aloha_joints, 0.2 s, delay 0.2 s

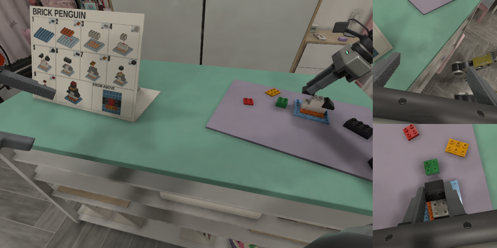R joints -25 82 44 77 -76 89 -55, 389 -563 93, 39 31 -87, 63 -77 0, 30. L joints 61 41 -32 104 -69 90 -41, 413 100 181, -8 -78 -62, -99 16 -7, 110. Torso joints 275. Base. Camera 117 -33 355, 68 -30 -67, -40 -92 0
[1.060, 0.722, -0.564, 1.821, -1.207, 1.573, -0.720, 1.00, -0.445, 1.439, 0.762, 1.341, -1.327, 1.553, -0.963, 0.28, 0.275, 0.000, 0.000, 0.000]

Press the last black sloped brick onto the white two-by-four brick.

[1.060, 0.722, -0.564, 1.821, -1.207, 1.573, -0.720, 1.00, -0.456, 1.414, 0.728, 1.348, -1.333, 1.509, -0.985, 0.00, 0.275, 0.000, 0.000, 0.000]
